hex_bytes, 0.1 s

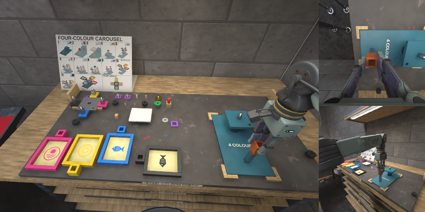R 313 415 270, 0 100 0, 5 0 100, 26. Base. Camera 553, 0 68 73, 100 0 0

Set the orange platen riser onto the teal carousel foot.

80280183E800800800FD9800800800
